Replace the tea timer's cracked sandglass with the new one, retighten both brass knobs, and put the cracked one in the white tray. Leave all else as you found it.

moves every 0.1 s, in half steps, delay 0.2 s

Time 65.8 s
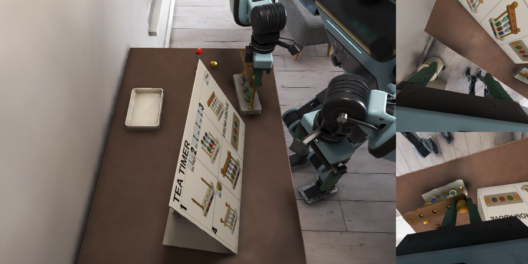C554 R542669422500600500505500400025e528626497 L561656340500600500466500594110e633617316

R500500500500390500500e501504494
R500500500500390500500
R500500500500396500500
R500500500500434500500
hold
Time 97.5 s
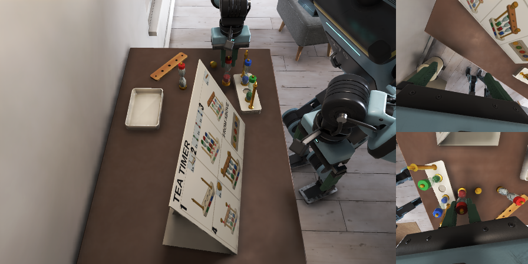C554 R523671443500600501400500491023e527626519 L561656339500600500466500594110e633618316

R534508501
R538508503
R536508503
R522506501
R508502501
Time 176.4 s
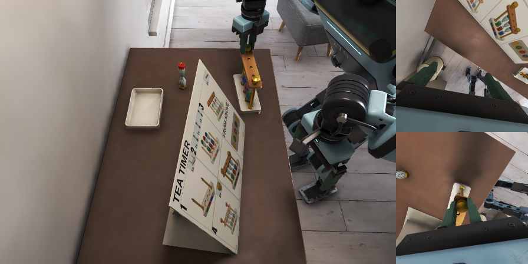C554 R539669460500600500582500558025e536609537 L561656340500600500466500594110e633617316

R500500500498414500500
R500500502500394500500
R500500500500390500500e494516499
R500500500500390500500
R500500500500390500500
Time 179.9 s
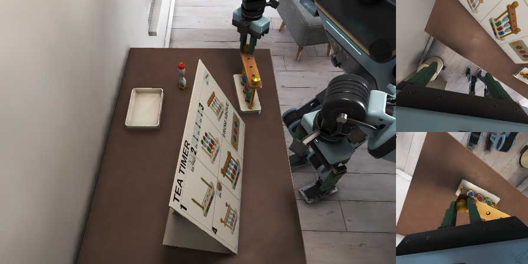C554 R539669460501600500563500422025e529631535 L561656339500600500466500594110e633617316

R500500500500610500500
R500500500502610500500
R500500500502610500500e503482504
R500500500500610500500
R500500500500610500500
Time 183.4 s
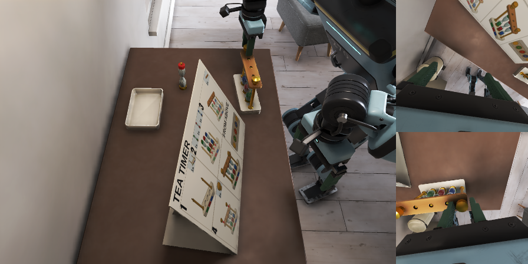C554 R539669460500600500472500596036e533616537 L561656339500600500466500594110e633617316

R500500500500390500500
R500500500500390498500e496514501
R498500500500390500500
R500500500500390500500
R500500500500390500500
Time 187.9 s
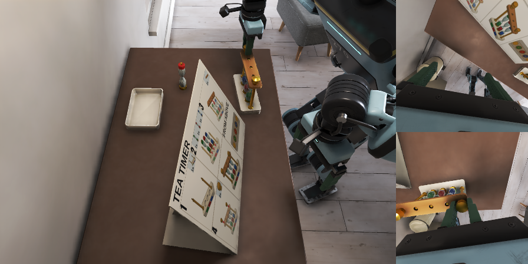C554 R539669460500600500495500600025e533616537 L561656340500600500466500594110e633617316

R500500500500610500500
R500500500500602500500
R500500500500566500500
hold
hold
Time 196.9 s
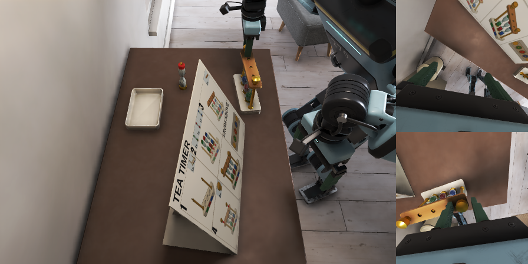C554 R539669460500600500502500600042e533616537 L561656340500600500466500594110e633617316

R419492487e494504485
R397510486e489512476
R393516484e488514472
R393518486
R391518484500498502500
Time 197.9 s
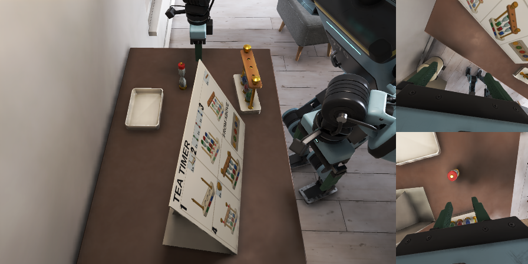C554 R495668453501600500501500600046e529620522 L561656339500600500466500594110e633617316

R470504496
R486502498
hold
hold
hold
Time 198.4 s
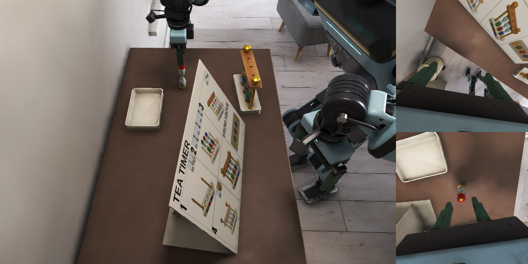C554 R483670452500600500501500600046e528623514 L561656340500600500466500594110e633617316

hold
R500512498
R501524496502500500500
R503536496
R502542498
R500546500
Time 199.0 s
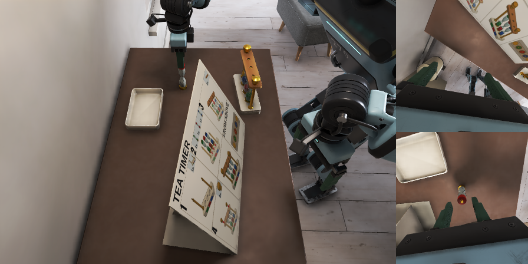C554 R483674451500600500501500600046e527624514 L561656340500600500466500594110e633617316

R500542500
R500526500
R500510500500500500473
hold
hold
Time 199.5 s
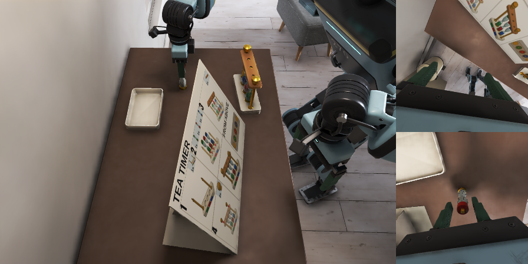C554 R483683451500600500501500600046e526629514 L561656339500600500466500594110e633617316

hold
hold
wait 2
R500482500
R498464502500504500500e504476499 Le500500500
R493442505500524500500
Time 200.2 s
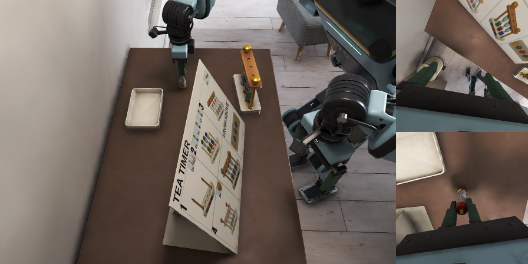C554 R483683451500600500501500600023e526629514 L561656340500600500466500594110e633617316

R489428511500546500500
R484418512500560500500
R482416514500564502500
R484428514500556502500
R489442511500544500500
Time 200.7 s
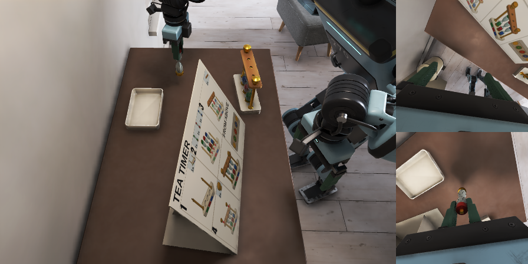C554 R480666453500600500535500593023e528621513 L561656340500600500466500594110e633617316

R491462507500530500500
R494478503500520500500
R498490502
hold
hold
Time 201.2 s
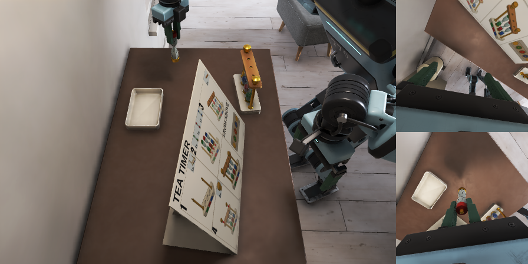C554 R478654455500600500563500578023e530615510 L561656340500600500466500594110e633617316

hold
B502502500
B510508500
B520516500
B529523500
B536528500
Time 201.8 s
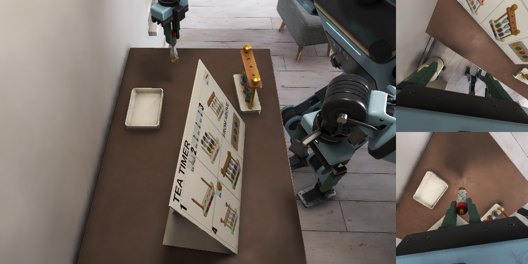C554 R477653453500600499563501578023e529614508 L560655337500600499466501594110e632617314

B540531500
B540532500
B537529500
B530524500
B522517500
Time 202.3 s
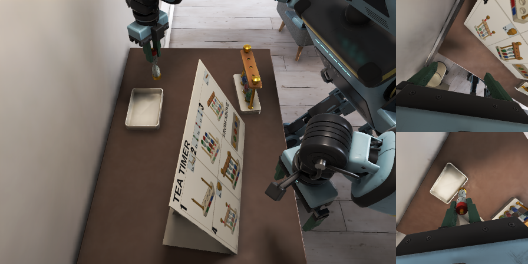C554 R463654431500600500563500578023e516614488 L546656315500600500466500594110e619617294

B512510500
hold
hold
hold
hold
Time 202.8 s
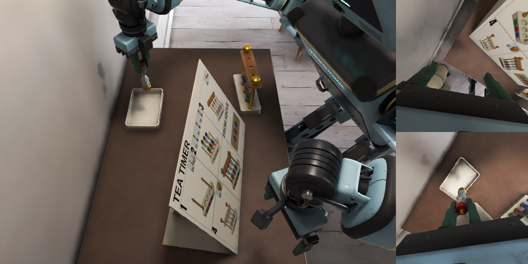C554 R457654422500600500563500578023e509614477 L540656306500600500466500594110e612617283

hold
hold
hold
hold
R500518500
R498538500
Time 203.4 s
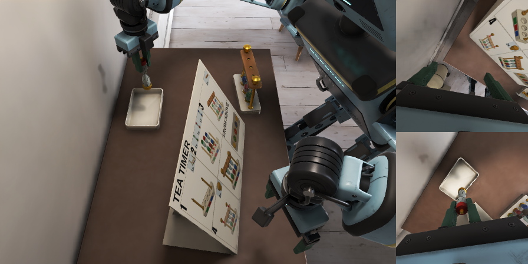C554 R457654422500600500563500578023e509614477 L540656307500600500466500594110e612617283

R498562502
R497576504
R498582502
R498576500
R498560500
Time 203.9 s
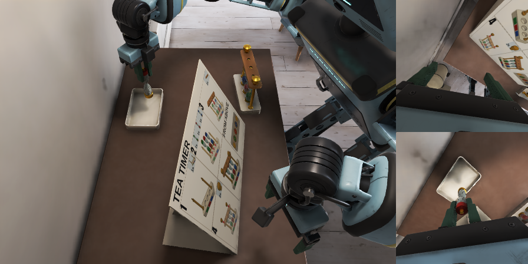C554 R457666423500600500563500578023e508620480 L540656307500600500466500594110e612617283

R500542502
R502524500
R500514500
hold
R500502500
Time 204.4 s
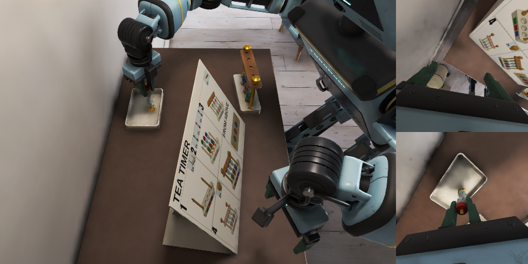C554 R457680423500600500563500578023e506627482 L540656307500600500466500594110e612617283

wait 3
R500500500
R500504500
R500508500
R500508500
R500508500
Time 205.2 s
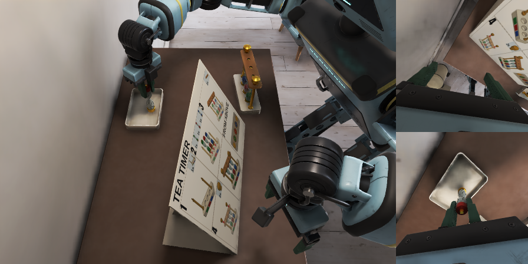C554 R457681423500600500563500578023e506627482 L540656307500600500466500594110e612617283

R500508500
R500500500
hold
hold
hold
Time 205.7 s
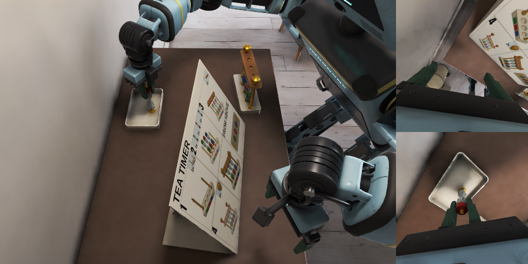C554 R457682423500600500563500578023e506628482 L541656307500600500466500594110e612617283

hold
hold
R500500500500500500521
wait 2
R500498500
R500488500
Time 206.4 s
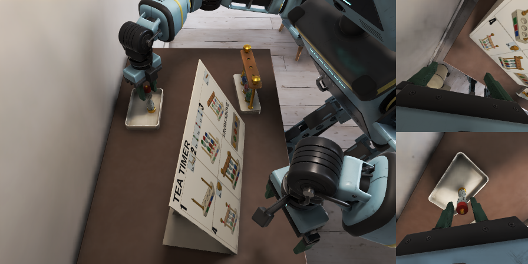C554 R457682423500600500563500578040e506628482 L540656307500600500466500594110e612617283

R500472500
R502454500
R508444503500500500526
R525442509
R546444516
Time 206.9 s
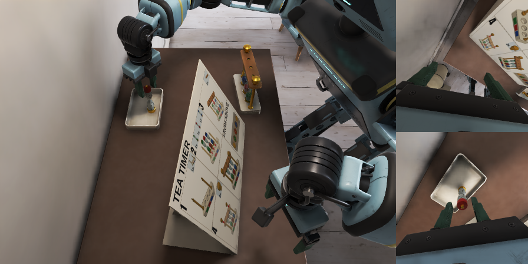C554 R457677423500600500563500578044e506625482 L540656307500600500466500594110e612617283

R564448523
R570452523
R564460523
R550470517
R535480511
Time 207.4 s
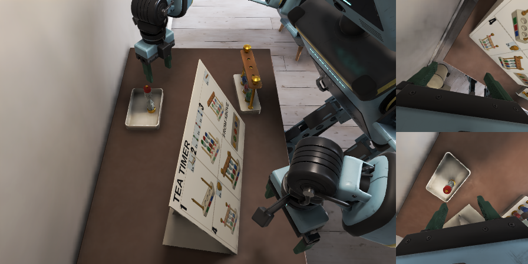C554 R470662427499600500563501578070e509618493 L540656307500600500466500594110e612617283

R521488507
R510496503
hold
hold
hold
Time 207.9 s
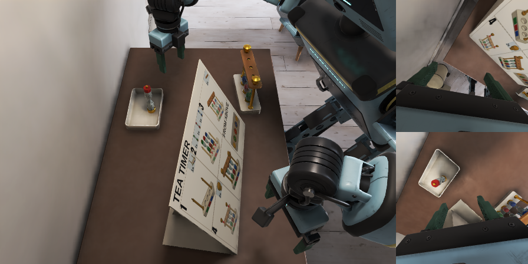C554 R478657430500600500563500578070e511615499 L540656307500600500466500594110e612617283

hold
hold
hold
hold
hold
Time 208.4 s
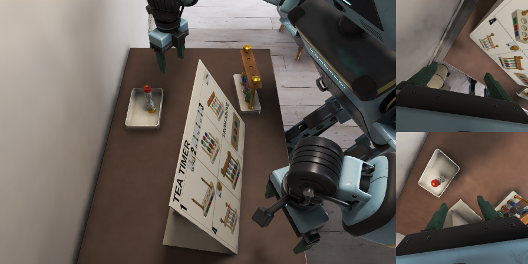C554 R478658430500600500563500578070e511615499 L540656307500600500466500594110e612617283

hold
hold
hold
hold
hold
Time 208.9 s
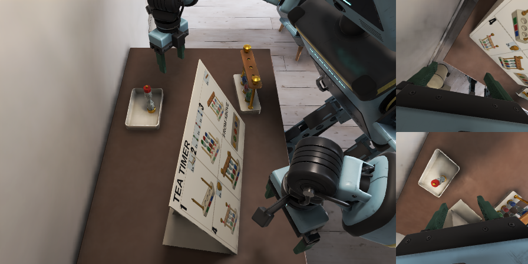C554 R478658430500600500563500578070e511615499 L540656307500600500466500594110e612617283

done
